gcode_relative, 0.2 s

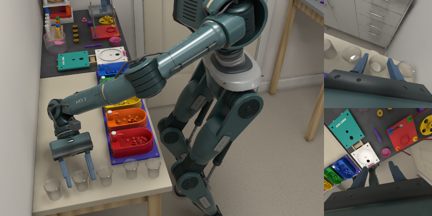R 354 -378 209, 0 0 -100, -30 -95 0, 60. L 527 391 40, -14 81 -58, 98 18 0, 54. Base. Camera 456 1056 801, -18 -76 -63, -97 23 0

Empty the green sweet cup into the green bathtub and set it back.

T2 G91 G1 X0.0 Y0.0 Z0.0 A0.0 B0.0 C0.0 S55.0
